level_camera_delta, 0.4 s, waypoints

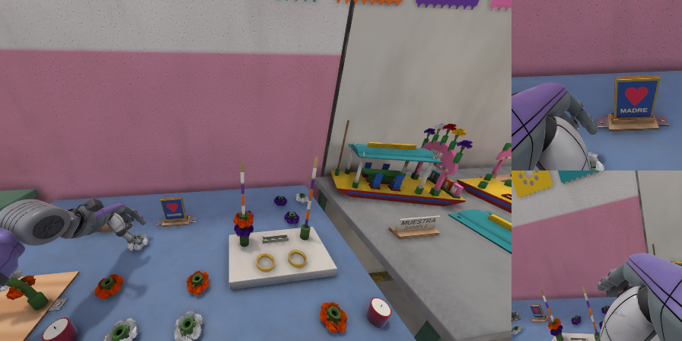R 344 40 136, -77 63 9, -5 -21 98, 96, tips 15 -12 123, 21 106 124, 4 106 125, -13 107 122. L -333 382 398, 46 86 21, 38 2 -92, 40, tips 15 -9 124, 15 -85 125, 7 -44 74, -10 -40 66. Base. Head -6 26. Camera 449, 0 43 90, 100 0 0

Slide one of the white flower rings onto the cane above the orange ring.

Rt500500500 L472508499500490500499t500500500i500500500m500500500r500500500 B500500500 E500500
